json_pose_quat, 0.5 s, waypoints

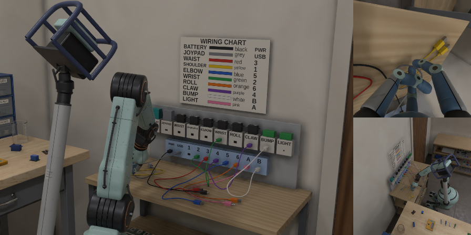R 400 243 35, 20 43 -88, 38 80 47, 16, tips 0 28 101, 9 4 147, -9 4 147. Base. Camera -942 -800 652, 83 51 -22, 53 -85 1
{"arm": {"position": [0.400, 0.243, 0.035], "rotation": [0.050, 0.211, 0.946, 0.240], "gripper": 0.016, "thumb": [0.000, 0.028, 0.101], "index": [0.009, 0.004, 0.147], "middle": [-0.009, 0.004, 0.147]}, "base": [0.000, 0.000, 0.000]}

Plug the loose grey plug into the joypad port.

{"arm": {"position": [0.400, 0.243, 0.024], "rotation": [0.050, 0.212, 0.946, 0.240], "gripper": 0.014, "thumb": [0.000, 0.028, 0.100], "index": [0.007, 0.004, 0.147], "middle": [-0.007, 0.004, 0.147]}}
